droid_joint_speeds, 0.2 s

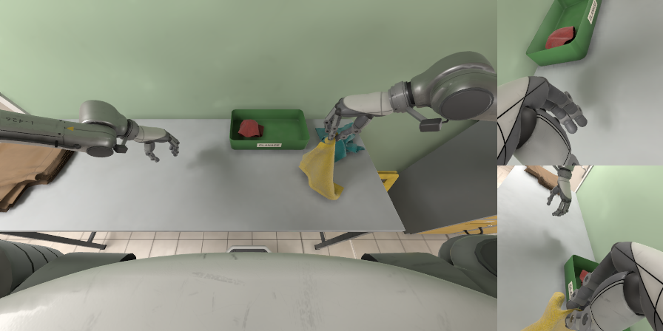R joints 53 98 -52 143 103 -37 -9, 460 -249 1063, 5 10 -99, 42 90 11, 1, tips 16 38 135, 23 55 136, 6 56 135, -11 52 132. L joints 91 86 -126 129 61 -20 24, 502 322 904, -9 10 -99, -63 76 14, 50, tips 13 -18 134, 25 -84 135, 7 -84 135, -12 -84 132. Torso joints 739. Base. Head 0 57. Camera 124 0 1424, 54 0 -84, 0 -100 0

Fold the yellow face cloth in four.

[-0.86, -0.31, 1.21, 0.09, -0.31, -0.38, 0.53, 1.00, 0.000, 0.000, 0.000, 0.000, 0.000, 0.000, 0.000, 0.000, 0.000, 0.000, 0.000, 0.000, -0.01, -0.01, 0.01, 0.00, -0.02, 0.00, 0.02, 0.52, 0.000, 0.000, 0.000, 0.000, 0.000, 0.000, 0.000, 0.000, 0.000, 0.000, 0.000, 0.000, 0.003, 0.000, 0.000, 0.00, 0.00, 0.00]
